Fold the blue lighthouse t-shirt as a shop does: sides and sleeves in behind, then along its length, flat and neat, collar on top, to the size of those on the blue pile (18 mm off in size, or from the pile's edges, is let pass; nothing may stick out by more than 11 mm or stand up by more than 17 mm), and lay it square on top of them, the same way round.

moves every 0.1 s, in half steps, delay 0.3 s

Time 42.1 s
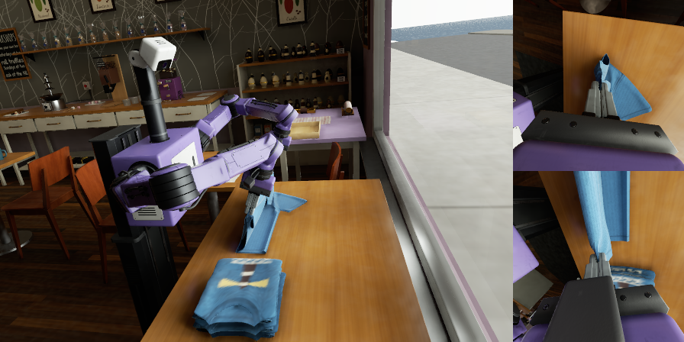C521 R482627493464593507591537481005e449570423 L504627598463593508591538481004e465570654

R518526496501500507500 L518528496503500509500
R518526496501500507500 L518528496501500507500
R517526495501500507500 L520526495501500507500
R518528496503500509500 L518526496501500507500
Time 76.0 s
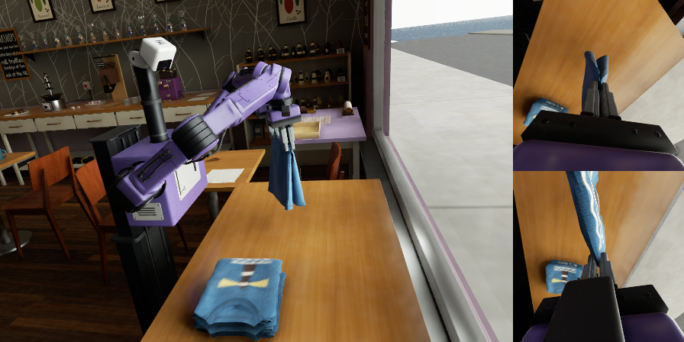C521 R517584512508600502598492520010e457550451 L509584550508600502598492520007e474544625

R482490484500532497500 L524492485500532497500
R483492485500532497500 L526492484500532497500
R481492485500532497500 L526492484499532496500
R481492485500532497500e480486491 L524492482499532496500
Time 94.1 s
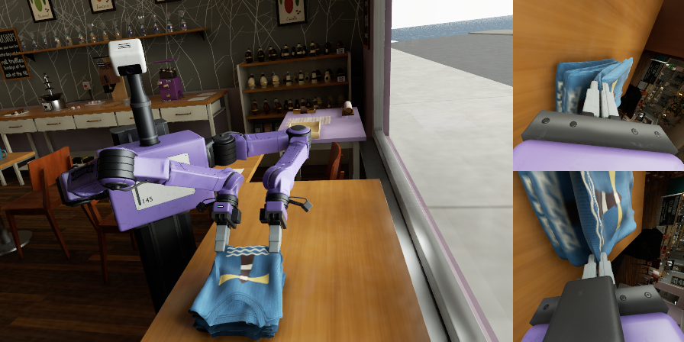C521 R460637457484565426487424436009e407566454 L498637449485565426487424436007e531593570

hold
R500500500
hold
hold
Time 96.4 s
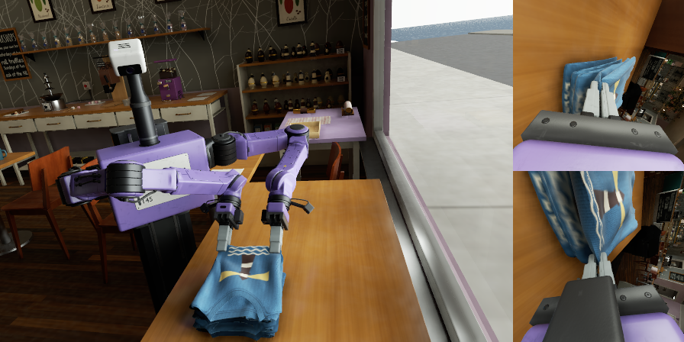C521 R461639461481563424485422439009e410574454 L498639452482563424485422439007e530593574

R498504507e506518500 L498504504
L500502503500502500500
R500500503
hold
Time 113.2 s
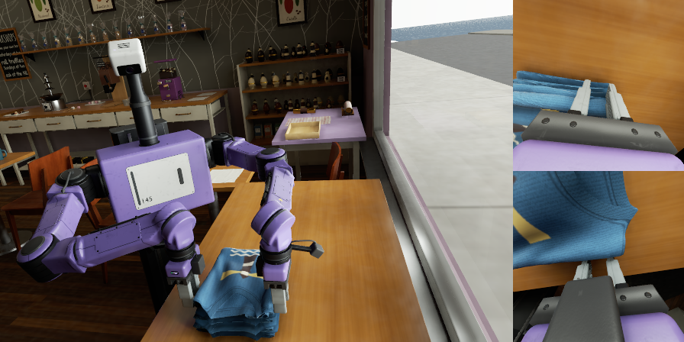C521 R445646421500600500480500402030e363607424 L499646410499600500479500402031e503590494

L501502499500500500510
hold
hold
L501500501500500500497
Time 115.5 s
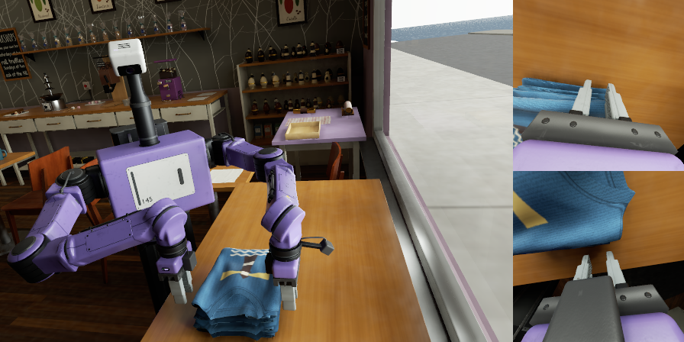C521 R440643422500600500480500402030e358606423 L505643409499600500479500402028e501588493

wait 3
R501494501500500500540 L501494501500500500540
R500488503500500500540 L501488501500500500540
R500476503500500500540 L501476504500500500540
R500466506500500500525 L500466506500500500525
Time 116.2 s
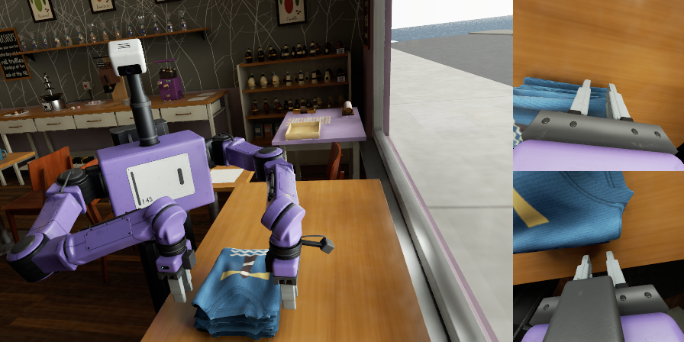C521 R440642422500600500480500402030e358605423 L505642409499600500479500402031e501588493

R503452506e507470496 L500452508
R504442510e510464496 L498442510
R505436511e511462497 L498436513
R508434514 L500432514e508476509
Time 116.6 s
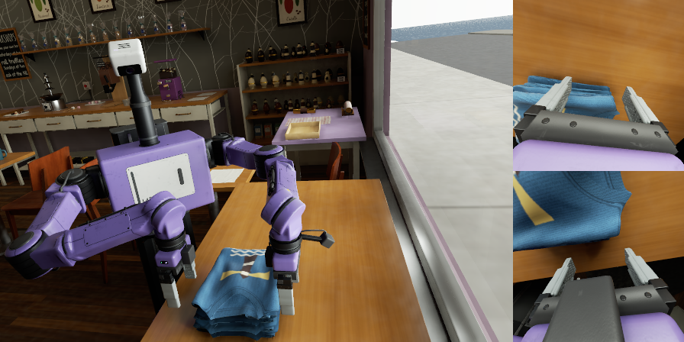C521 R440638423500600500480500402094e358603423 L505638410499600500480500402094e502587493

R508432517 L498432518
R509434519 L498434521
R511434520 L497434523
R512436521 L497434525
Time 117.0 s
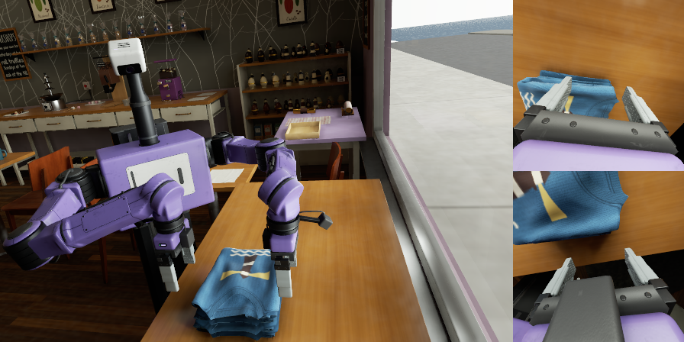C521 R441628425500600500479500402094e360596422 L505627412499600500479500402094e504582495

R516434523e520452506 L494436528
R518436524 L494436531
R521436527 L494438534
R522438529 L492438535
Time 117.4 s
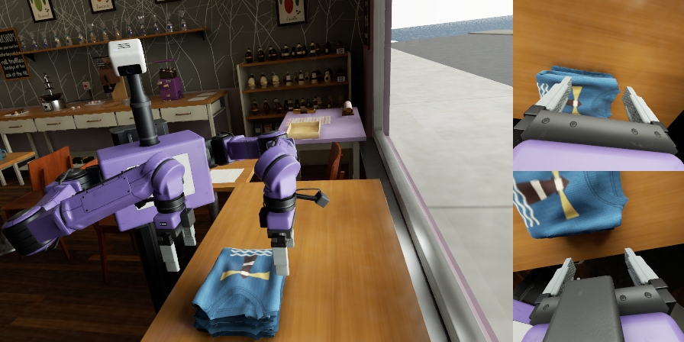C521 R443615429500600500479500402094e363585423 L504615416499600500479500402094e506575499

R523438530 L491438537
R525440532e529454516 L489438541e514472529
R525442532e529458519 L489442541
R526446533e531460520 L489446541
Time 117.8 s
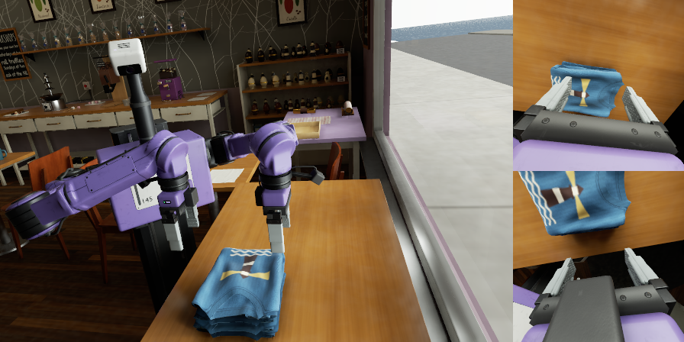C521 R447606433500600500480500402094e367578424 L503606421499600500479500402094e509571502

R523452530e528462520 L491454537
R521462527 L492460532
R515472522 L494472525
R510480513 L495480518
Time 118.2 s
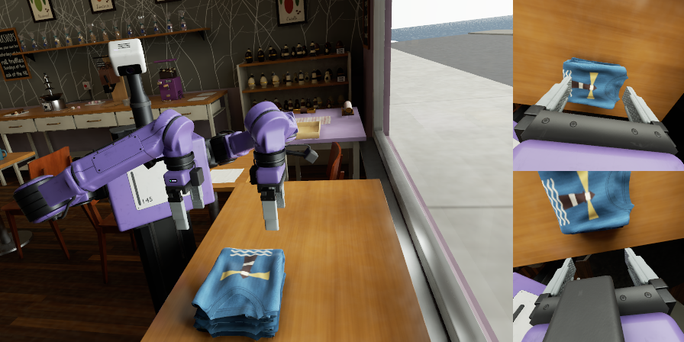C521 R451596438500600500479500402094e372570427 L501596428499600500479500402094e511566507

R506490506
hold
hold
hold
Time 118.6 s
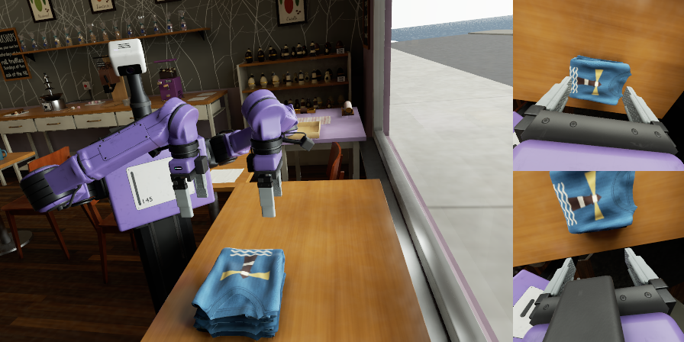C521 R453591442500600500480500402094e375565431 L501591432499600500480500402094e513562511

L500504500500500500476
L500508500
L500514500
L499518501500498500500
L499526501
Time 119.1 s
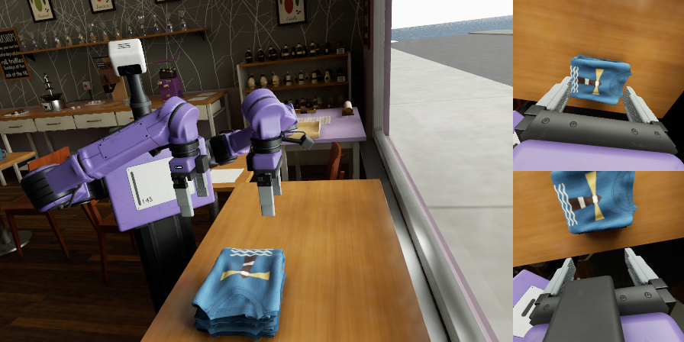C521 R454591442500600500480500402094e375565431 L500591432499600500480500402070e513562511

L501532501
L500540503500498500500
L501546501
L499554501500496500500
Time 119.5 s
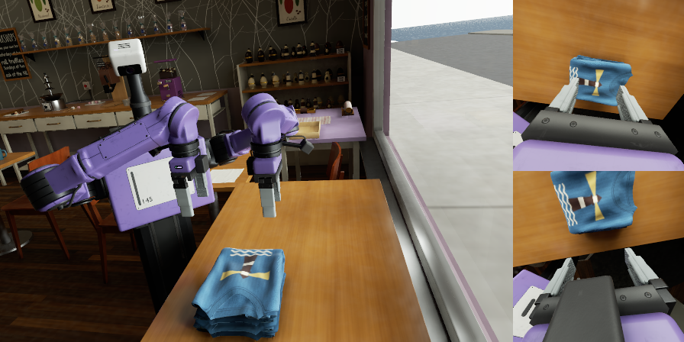C521 R454591442500600500480500402094e375565431 L500594432499600500480500402070e514563511

L499558501e517534503
L499562501500496500500e517536503
L497562503500496500500e515536505
L499562501500496500500e514534506
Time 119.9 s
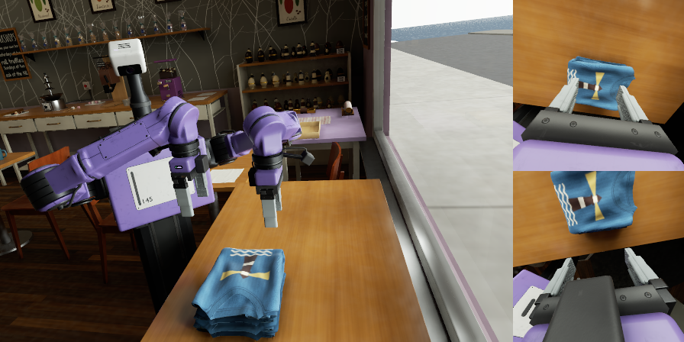C521 R454591442500600500480500402094e375565431 L500601432499600500481500402070e516567512

L497562503500496500500
L497562503500496500500
L497562503500496500500
L499564501500496500500
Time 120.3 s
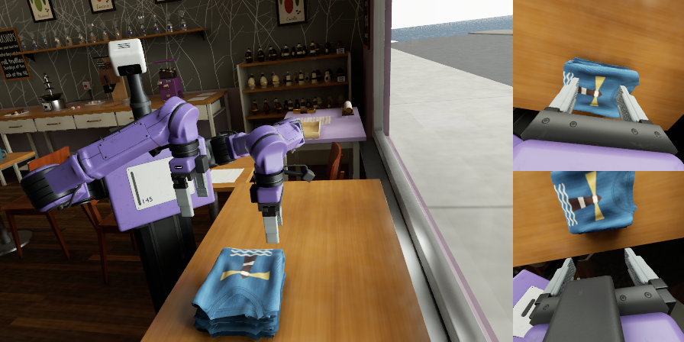C521 R454591442500600500480500402094e375565431 L500613433499600500484500401070e519574513

L499564501500496500500
L497562500e507534502
L496560501500498500500e506534500
L494556500500498500500e504530502
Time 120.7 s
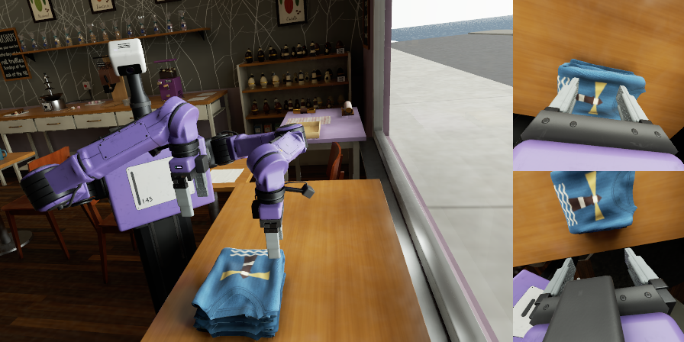C521 R454591442500600500480500402094e375565431 L500623433499600500486500401070e520577514

L494554503e504530502
L493548501e504524504
L493540501
L493532501
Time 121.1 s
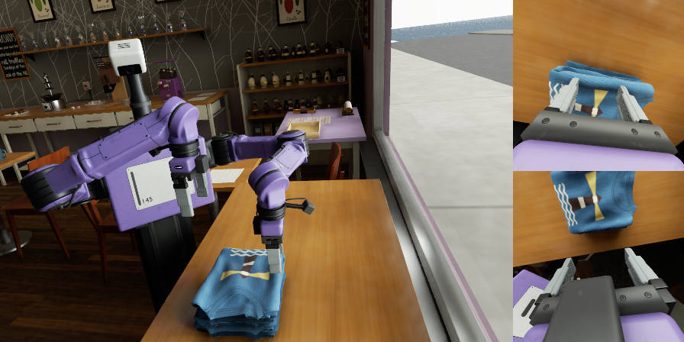C521 R454591442500600500480500402094e375565431 L499633433500600500488500401070e521583514

L493526501
L494520503
L496514501
hold
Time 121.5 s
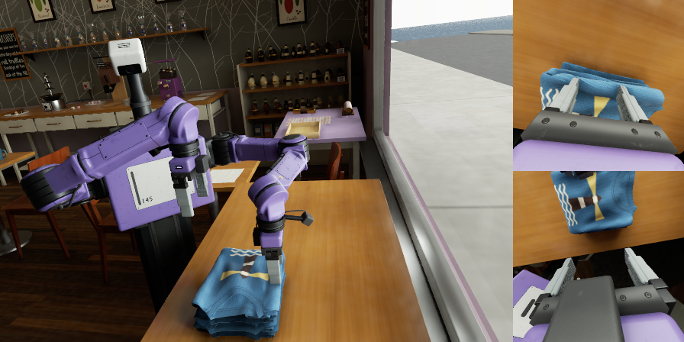C521 R454591442500600500480500402094e375565430 L498641433500600501488500401070e522586514

L499506501
hold
hold
hold
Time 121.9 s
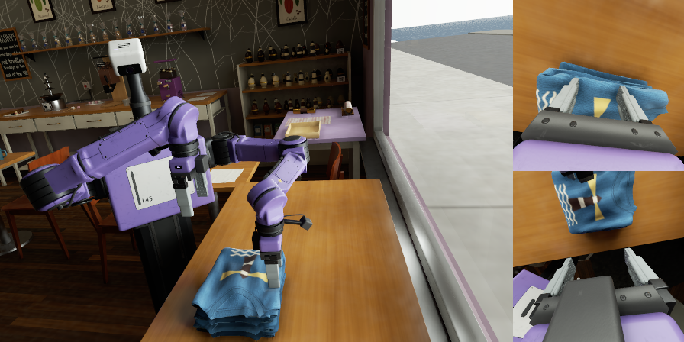C521 R453591442500600500480500402094e375565430 L497643433500600500488500401070e522587514

L499498501
L499492501
L500482500
L500472500
L501460499
L500452500e499482501
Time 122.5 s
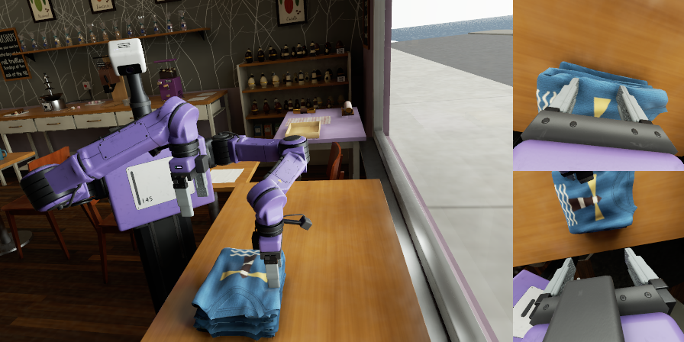C521 R453591442500600500480500402094e375565430 L497643434500600500488500401070e522587514

L501448499
L503448500500502500500
L504446499500504500500
L503448500500504500500
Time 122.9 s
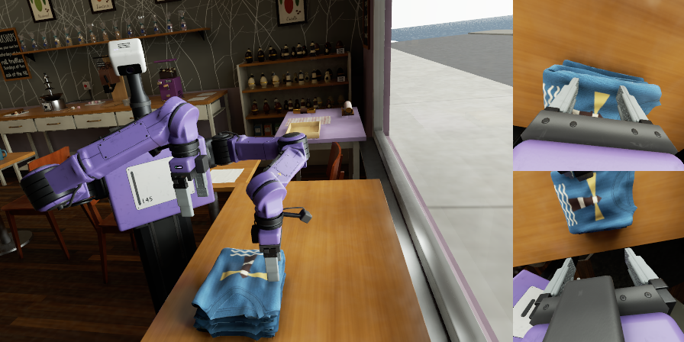C521 R453591442500600500480500402094e375565430 L497636434500600500488500401070e521583514

L503448497500506500500
L503448497500506500500
L506446497500506500500e493480496
L506448497500504500500
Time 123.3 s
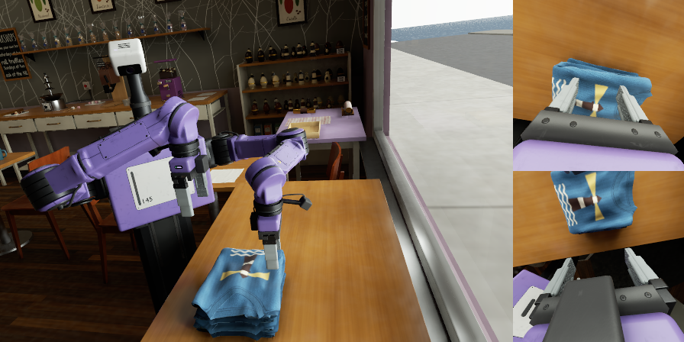C521 R454591442500600500480500402094e375565431 L498627433500600500486500401070e521579514

L506448497500504500500
L507450496500506500500
L507452496
L506460497500504500500
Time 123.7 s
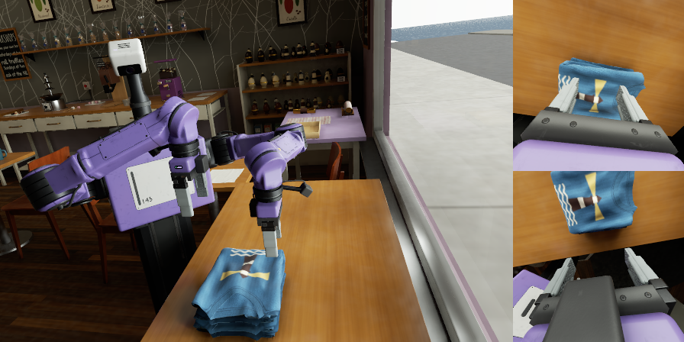C521 R453591442500600500480500402094e375565431 L499619433499600500483500401070e520576513

L504470499
L503480500500502500500
hold
L501494499
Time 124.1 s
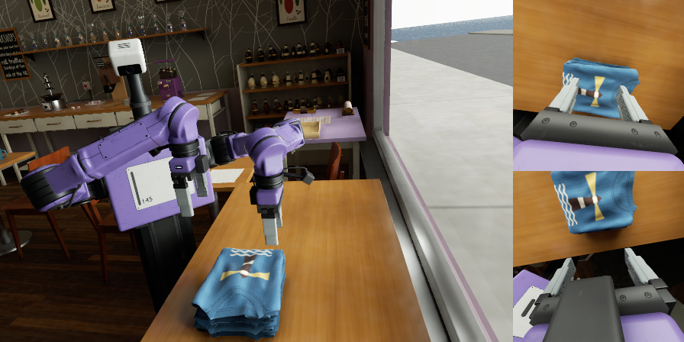C521 R454591442500600500480500402094e375565431 L500611432499600500480500402070e518572513

hold
hold
hold
R503502500500500500460 L501500499500500500460
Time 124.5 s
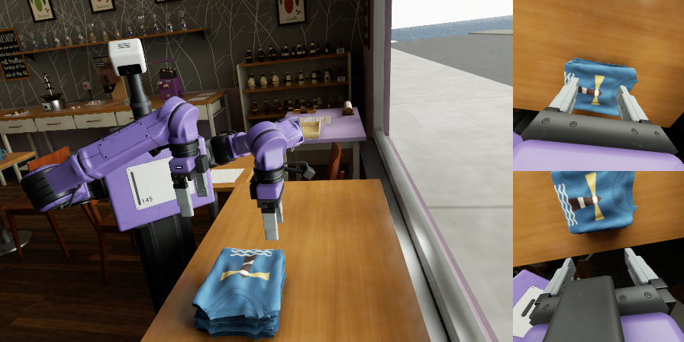C521 R454591442500600500480500402094e375565431 L500608432499600500480500402070e517571512

R506504497500500500460 L503502494500500500460
R510508496500500500462 L504502490500500500467
R511512495 L505504487
R516518493 L506504483
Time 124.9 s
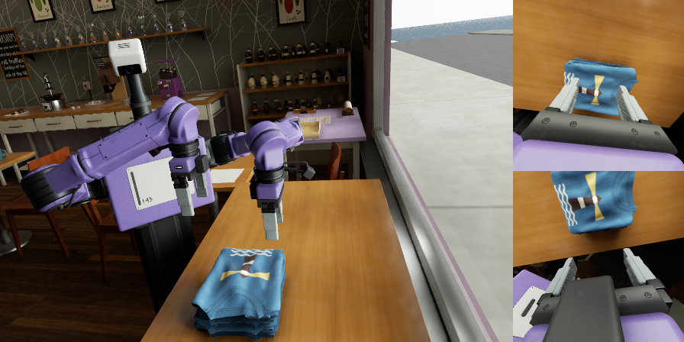C521 R454591442500600500480500402059e376565431 L500608432499600500480500402040e517571512

R520522492 L508506479
R524528488 L512508475e486512477
R529532486 L513510471e484516471
R530536485 L513514468
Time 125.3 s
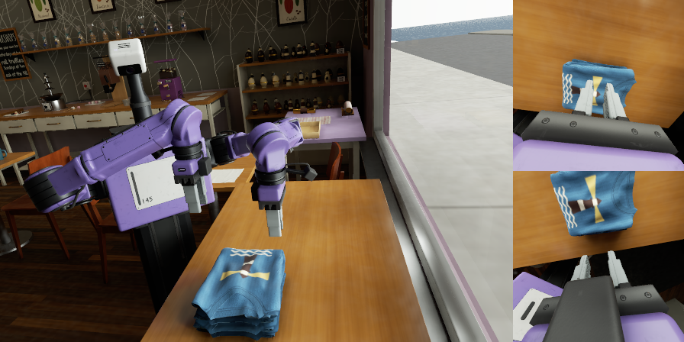C521 R455593441500600500480500402036e377566431 L501609430499600500480500402022e516571511

R533542485e530538502 L513516465
R533546485e530542502 L513520465
R533550485e528544503 L512522463
R531552484e523542503 L511522465
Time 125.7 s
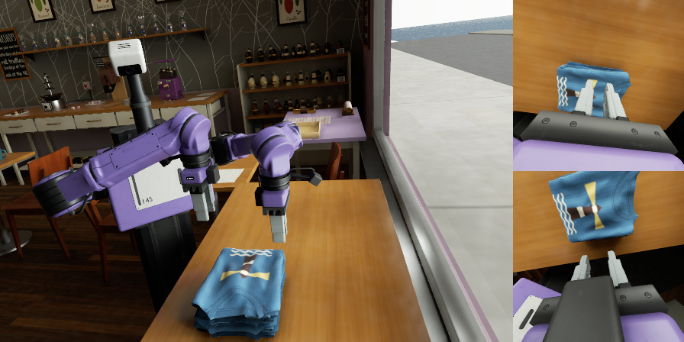C521 R460598439500600500480500402036e381570431 L503610425499600500480500402022e514573507

R530552485e521540505 L509524466
R527552488e518540505 L506526469
R524552491e515540505 L503526472
R521554491e515542505 L503530475
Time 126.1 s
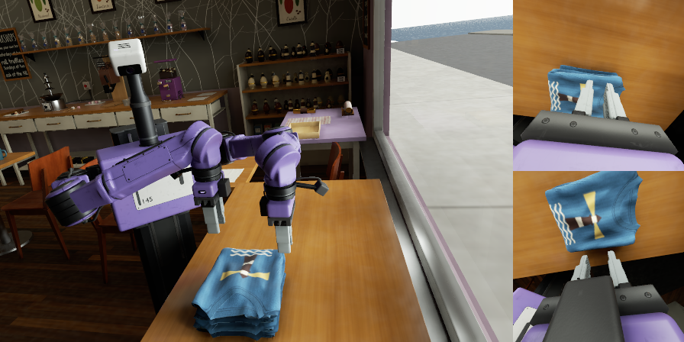C521 R466606436500600500479500402036e386577432 L505614419499600501480500402022e509575501

R519554491 L502532476
R514556492 L500536477
R513556493 L499538479
R511558495 L498542480
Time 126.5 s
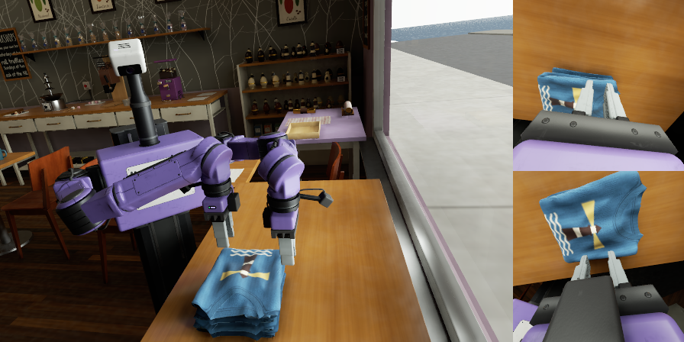C521 R470615434500600500480500402036e389584433 L506619414499600500480500402022e505578497

R510558496e500542503 L499542484
R507558496e500546503 L499542487
R506558497 L500540492
R503552497 L499536493
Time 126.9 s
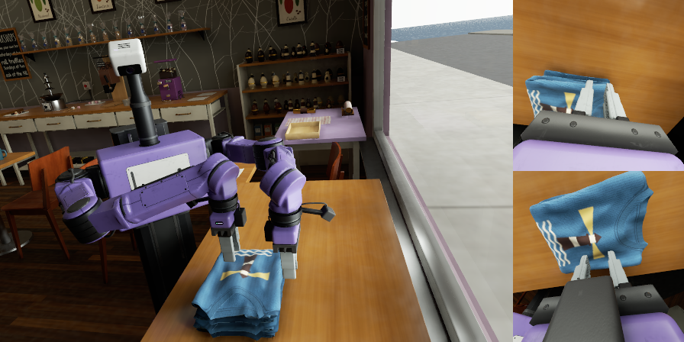C521 R472625433500600500480500402036e391590433 L506625411499600500480500402022e501581494

R500548500 L499534496
R497540500 L499530496
R494534503 L497524497
R493528501 L499520499
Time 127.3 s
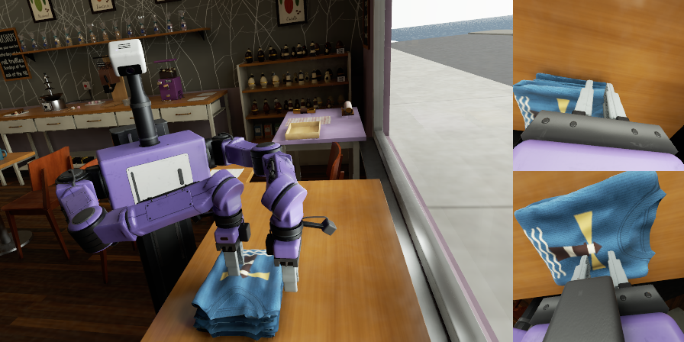C521 R474636432500600500480500402036e391597434 L506633409499600500480500402022e500585492

R493522501 L500516500
R493516501 L500512500
R494512503 L500510500
R496508501e497510500
